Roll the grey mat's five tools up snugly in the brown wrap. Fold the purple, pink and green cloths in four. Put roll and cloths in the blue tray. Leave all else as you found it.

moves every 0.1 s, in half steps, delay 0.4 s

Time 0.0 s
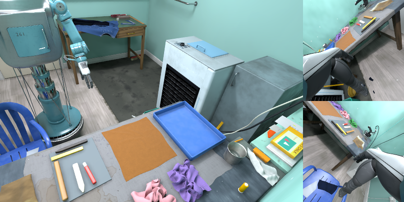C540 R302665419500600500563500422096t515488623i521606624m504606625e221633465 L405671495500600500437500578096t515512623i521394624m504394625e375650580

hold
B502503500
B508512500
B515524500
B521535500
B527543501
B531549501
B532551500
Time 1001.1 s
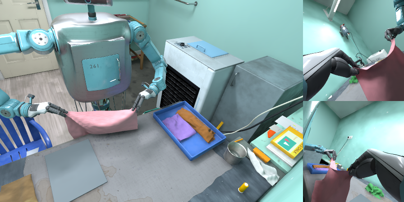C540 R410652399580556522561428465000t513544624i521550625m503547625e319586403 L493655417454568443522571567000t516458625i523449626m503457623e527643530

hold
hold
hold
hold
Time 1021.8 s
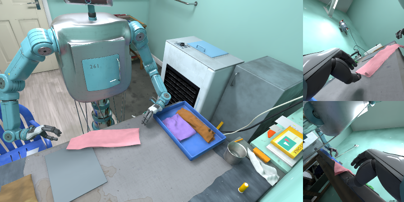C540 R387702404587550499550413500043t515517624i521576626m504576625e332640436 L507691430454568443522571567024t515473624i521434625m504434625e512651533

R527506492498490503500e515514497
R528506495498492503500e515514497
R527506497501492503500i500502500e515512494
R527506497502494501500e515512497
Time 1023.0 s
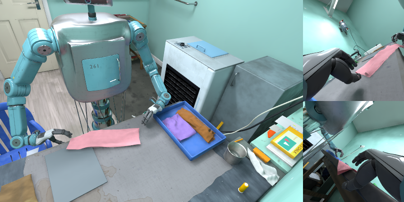C540 R400705402584553510553415506071t515504624i521590626m504590625e339646434 L507691430454568443522571567024t515473624i521434625m504434625e512651533

R520504502e513510510
R518502505
R518500508
R517500510
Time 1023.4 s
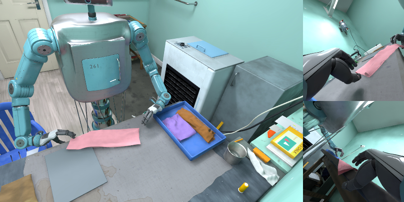C540 R405706402584553510553415506071t515504624i521590626m504590625e343648435 L507691430454568443522571567024t515473624i521434625m504434625e511651533

R515500511
R515500511
R515500511
R516500509
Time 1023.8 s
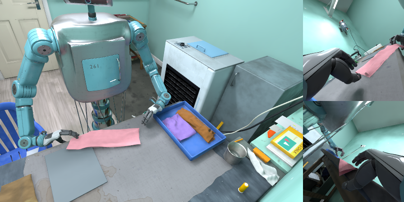C540 R409707403584553510553415506071t515504624i521590626m504590625e345649437 L507691430454568443522571567024t515473624i521434625m504434625e512651533

R516500509
R516500512
R516500512
R516498509
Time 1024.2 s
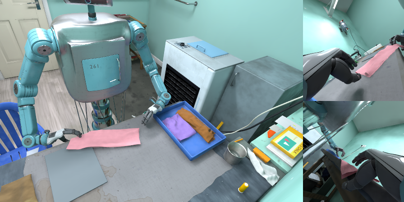C540 R412707405584553510553415506071t515504624i521590626m504590625e345650439 L507691430454568443522571567024t515473624i521434625m504434625e512651533

R514498508t500504500i500498500m500497500
R506496506i500499500m500499500
R499496502t501510500i500495500m500497500
R495494502t500504500i500497500m500496500
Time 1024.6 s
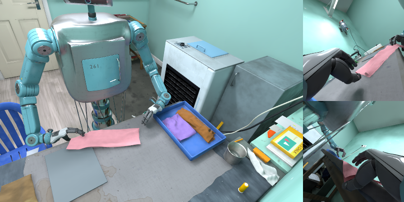C540 R416707407584553510553415506071t515504624i521590626m504590625e346650441 L507691430454568443522571567024t515473624i521434625m504434625e512651533

R495492502t500505500i500494500m500495500
R493492501t500503500m500495500
R493494501t500504500i500494500m500495500
R494494503t500504500m500495500
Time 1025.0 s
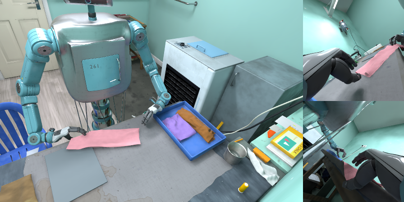C540 R417706409584553510553415506064t515509624i521588626m504588625e346650442 L507691430454568443522571567024t515473624i521434625m504434625e512651533

R495492504t500504500i500495500m500495500
Rt499500500i500499500m500499500
Rt500506499i500495499m500498499
Rt500501500i500497500m500498500
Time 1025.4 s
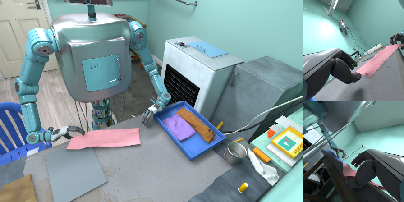C540 R416704409584553510553415506053t515514624i521582626m504582625e344649443 L507691430454568443522571567024t515473624i521434625m504434625e512651533

Rt500505500i500496500
Rt500499500i501500500m500500501
R497498501t500503500i500497500m500496500
R495496502t500505499i500496499m500497499
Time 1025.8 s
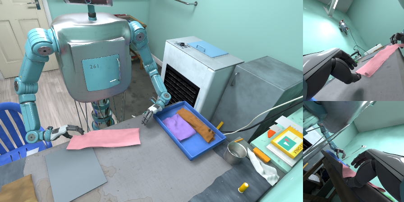C540 R415703409584553510553415506046t515517624i521577625m504578625e343649444 L507691430454568443522571567024t515473624i521434625m504434625e512651533

R491494504t500499500i500499500m500499499
R493492505t500503500i500496500m500495500
R493492505t500502501m500496501e487490502
R491492504t500504500i500495500m500495500
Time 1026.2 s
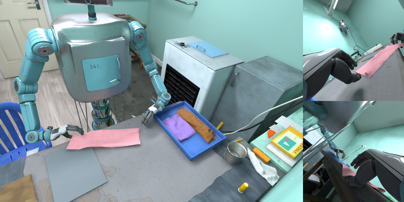C540 R415703409584553510553415506038t515520624i521573625m504575625e343649444 L507691430454568443522571567024t515473624i521434625m504434625e512651533

R490492506t500508500i500496500m500495500
R491494508t500504500i500496500m500495500
R493498505t500503500i500496500m500495500
R495504502t500503500i500496500m500495500
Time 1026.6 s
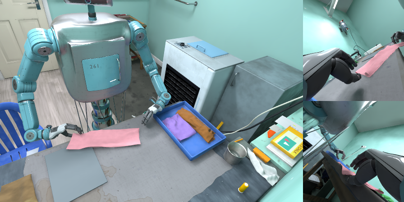C540 R414702410584553510553415506032t515523624i521570625m504571625e341647445 L507691430454568443522571567024t515473624i521434625m504434625e512651533

R496506500i500496500m500495500
Rt500504500i500496500m500495500
Rt500504500i500495500m500495500
Rt500504500i500495500m500495500
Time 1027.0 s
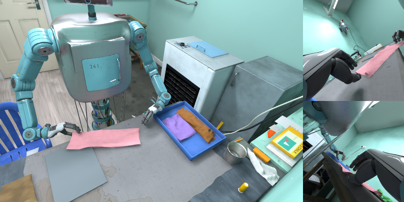C540 R412701412584553510553415506021t515528624i521565625m504565625e339646446 L507691430454568443522571567024t515473624i521434625m504434625e511651533

Rt500504500i500495500m500495500
Rt500504500i500495500m500495500
Rt500504500i500495500m500495500
Rt499504500i500495500m500494500
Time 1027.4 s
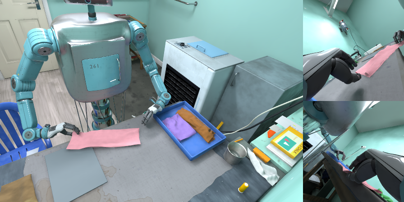C540 R411701412584553510553415506010t516533624i521559625m504558625e339646445 L507691430454568443522571567024t515473624i521434625m504434625e511651533

Rt499504500i500494499m500494500
Rt500505500i500494499
Rt500507500
Rt501509498i499493498m501496498
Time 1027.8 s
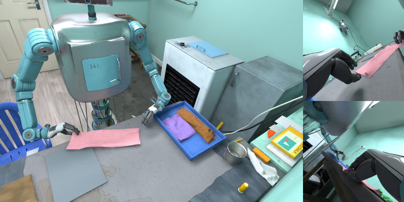C540 R411701412584553510553415506001t516537624i521553626m504552626e339646445 L507691430454568443522571567024t515473624i521434625m504434625e511651533

Rt502519493i498488495m501493496
Rt503527488i497482492m501490494
Rt503528488
R500496500
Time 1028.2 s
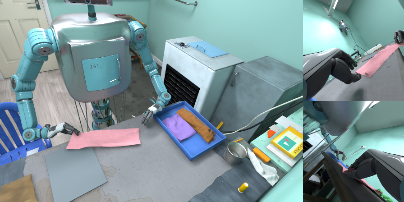C540 R411701412584553510553415506000t515537626i522550626m504549627e339646445 L507691430454568443522571567024t515473624i521434625m504434625e511651533

R503488499
R506480497499498502500
R506476497501496503500
R507474495500496504500 L502496501
R511468492499498506500 L504488500503502499500
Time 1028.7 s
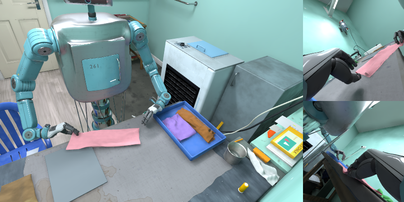C540 R411701412584553510553415506000t514539625i523548625m502548626e339646446 L507691430454568443522571567024t515473624i521434625m504434625e511651533

R517462491497498505500 L510478499504504500500
R519460490496496507500e476480489 L513468498507506499500
R521464491497496510500 L515460497507506499500
R519466490497496510500 L515456497509506500500
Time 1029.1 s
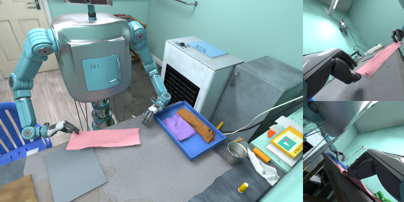C540 R412697411583555512554416507000t514539625i523548625m502548626e337644446 L507691430454568443522571567024t515473624i521434625m504434625e512651533

R519468490495498509500 L515456497509508500500
R519468490495498509500 L516456495510508499500e548472497
R521464491495496509500 L516454493510508499500t500505500i500494500m500494500e549470495
R525458491494494510500 L511450492509508500500t500508500i500492500m500492500e546470492
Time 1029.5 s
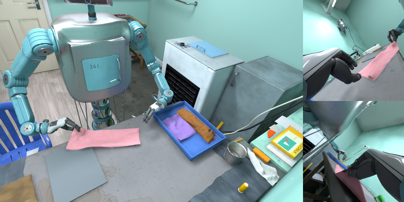C540 R416689409579560513559420511000t514539625i523548625m502548626e332640444 L510685430452571448525567570024t515473624i521434625m504434625e518648534

R528452491493492512500 L510446490511508501500m500493500
R532448488493490512500 L510442487513508501500
R534446489492488514500e487470433 L511440485514510499500
R535444490490488513500e490464423 L511440485513510498500
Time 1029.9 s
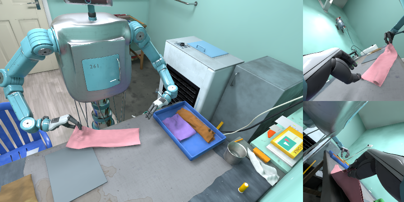C540 R420682407574566512564425515000t514539625i523548625m502548626e328637441 L513676430450575456529562573026t515474624i521432625m504433625e527642533

R535442490489486512500e499464421 L511440485512510500500
R535442490488484514500e507468422 L510440487513510501500
R535444490488484514500e517472420 L511440485514508499500
R537444491488482514500 L510440483514508499500
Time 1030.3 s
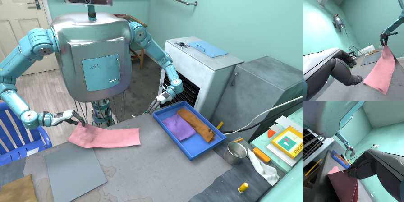C540 R426673405568572513569431522000t514539625i523548625m502548626e325631430 L515665428448578465533556576039t515481624i521426625m504426625e537635530

R538444494488480514500 L509440484514510499500
R538444494486480513500 L511438485514510499500
R538446494484478512500 L510440483514510499500
R540444495484476512500 L510440483514508499500
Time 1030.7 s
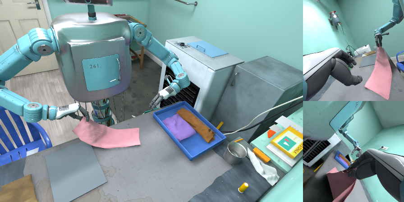C540 R433661403558580514573441536000t514539625i523548625m502548626e326624413 L517653425446581477539548578040t515481624i521426625m504426625e545629523

R540446495484474512500 L510442483513508498500
R538448498484474512500 L510444483513508498500
R535454499484476512500 L509450484512508500500
R528466500488480509500 L504462489510506499500
